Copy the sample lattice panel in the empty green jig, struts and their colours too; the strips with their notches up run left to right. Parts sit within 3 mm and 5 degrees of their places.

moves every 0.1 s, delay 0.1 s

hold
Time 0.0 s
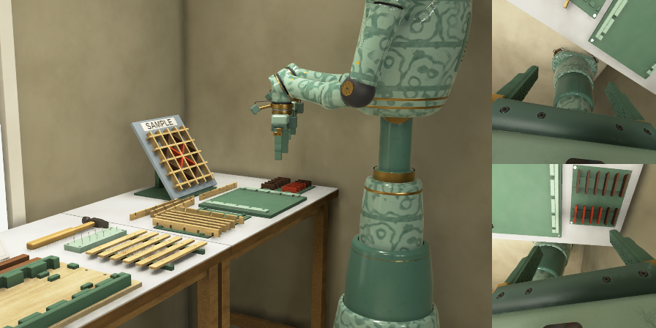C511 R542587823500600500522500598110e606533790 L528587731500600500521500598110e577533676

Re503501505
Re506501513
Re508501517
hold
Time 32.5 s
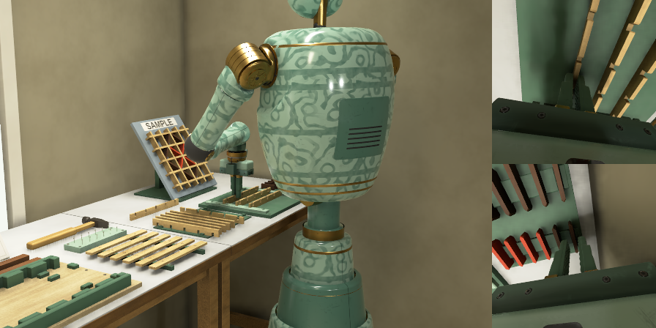C511 R558631854505600508549491586016e611578803 L493634790499600501587501450006e467579722

hold
L500501499499500500510
L500500499499500500506
L500494499
L499487499
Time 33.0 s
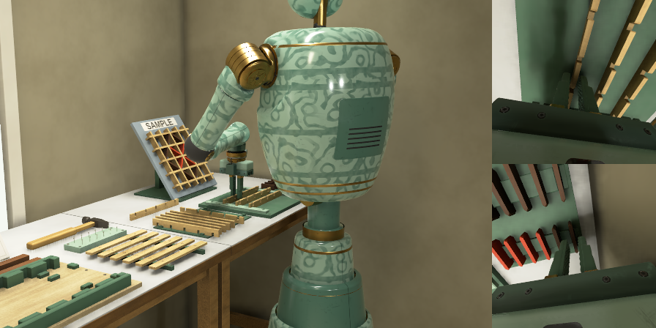C511 R558631854505600508549491586016e611578803 L493634790499600500587500450012e467579722

L495481498
L489479495500500500504
L475486488
L462496481
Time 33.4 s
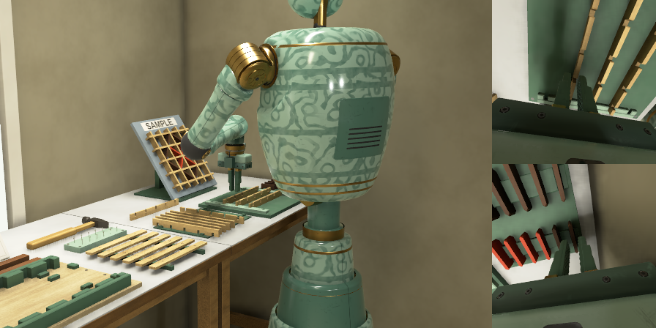C511 R558631854505600508549491586016e611578803 L489627788499600501587501450016e461576719

L456500477500501500500e478496471
L455500477e480495470
L455500478
L455500478500501500500
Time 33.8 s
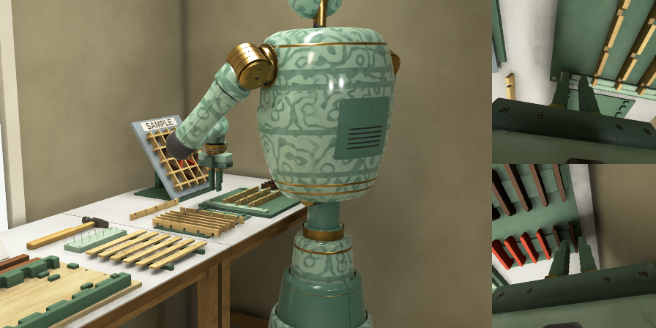C511 R558631854505600508549491586016e611578803 L470626779499600501586501449016e451574706

L455500477
L456500478500501501500
L455500478
L455500477
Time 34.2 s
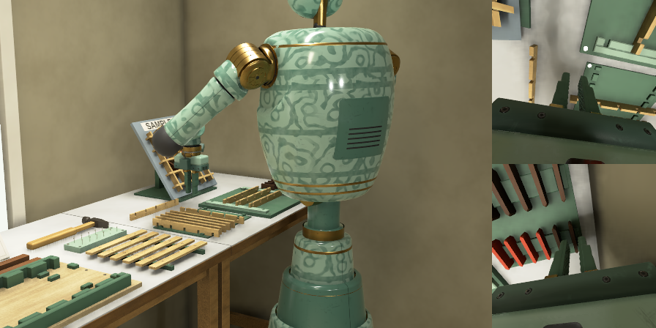C511 R558631854505600508549491586016e611578803 L450626769499600501585501448016e444568695

L455500477500501500500
L455501478e493491481
L457504479
L462507481
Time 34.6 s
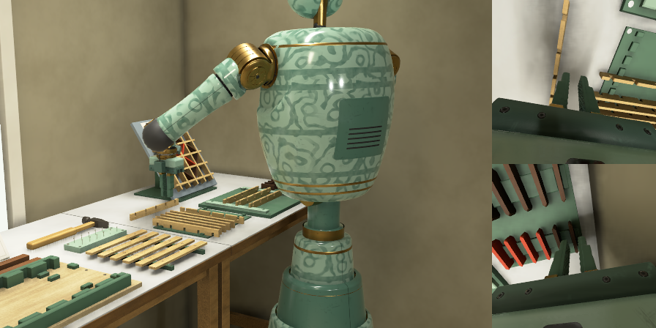C511 R558631854505600508549491586016e611578803 L431627759499600501585501447016e441564687

L473510486500501501500
L485511492
L494507497
hold
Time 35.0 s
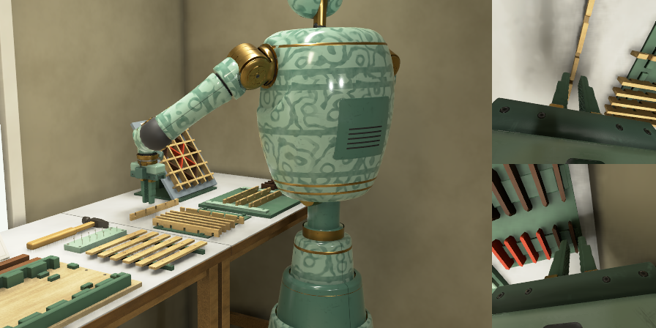C511 R558631854505600508549491586016e611578803 L420631754499600501584501446016e441564685

hold
hold
L501504500
L501508500
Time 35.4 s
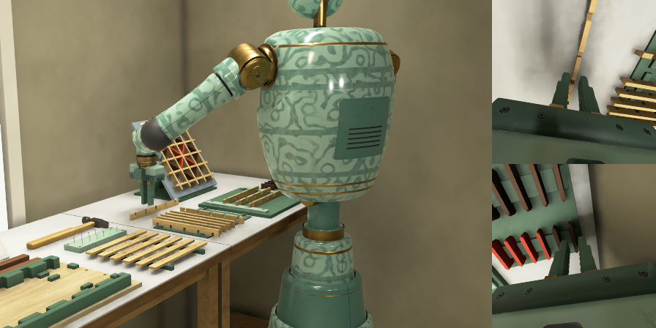C511 R558631854505600508549491586016e611578803 L421632754498600501584502446016e441564685

L501511500
L501512499
L501510499
L500506499500499500484
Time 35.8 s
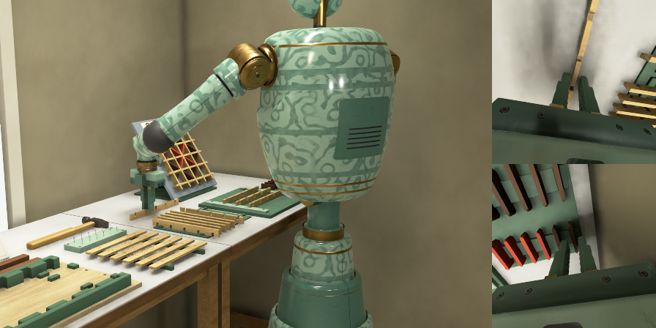C511 R558631854505600508549491586016e611578803 L421637754498600501584502446016e442566686

L500503500
hold
hold
L500499500
L500493500
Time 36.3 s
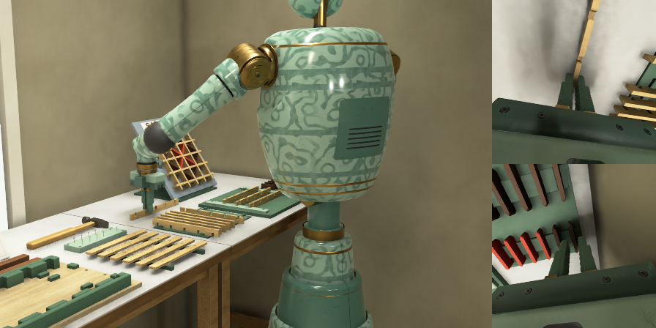C511 R558631854505600508549491586016e611578803 L421637754499600501585502447006e442566686

L501485501
L506475503
L513470508
L526476517
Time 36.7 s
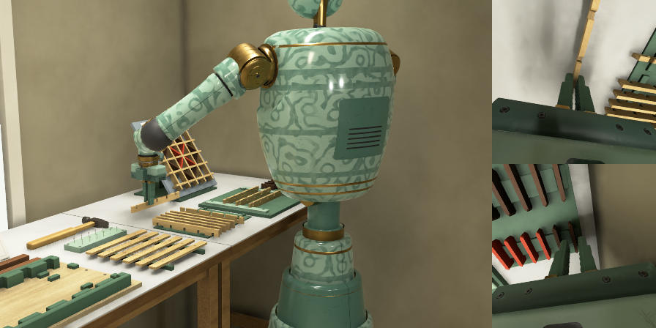C511 R558631854505600508549491586016e611578803 L423628756498600501585502447006e440563685

L538486526
L544493531
L545497530500499499500
L545499530
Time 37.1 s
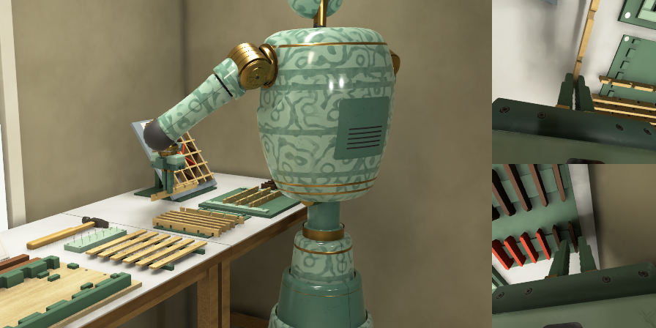C511 R558631854505600508549491586016e611578803 L441624768499600501585501448006e443566695

L545499530e516514532
L545499530
L545499530500499500500
L545499531
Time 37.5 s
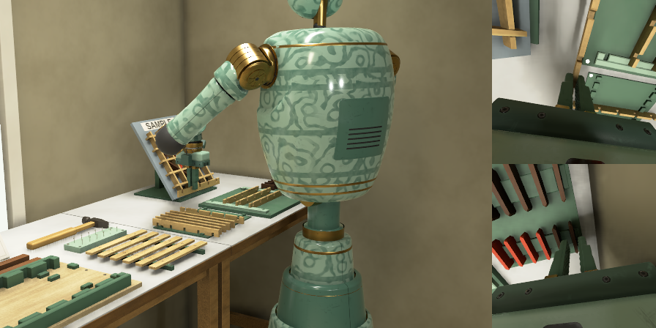C511 R558631854505600508549491586016e611579803 L461624782499600500586501448006e450571710

L545500530500499500500
L543504529
L539508526501498499500
L524514516
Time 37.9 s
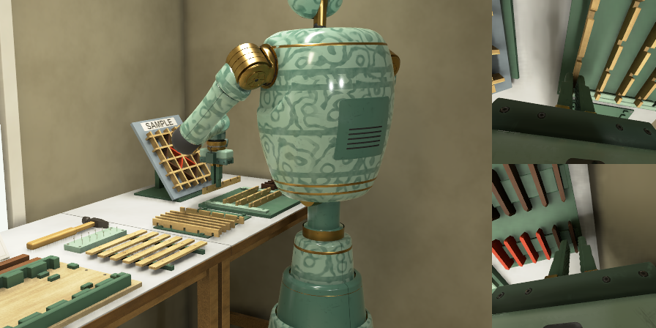C511 R558631854505600508549491586016e611579803 L479626794500600500587500450006e460574724

L510517506
L502512500
hold
L500500499
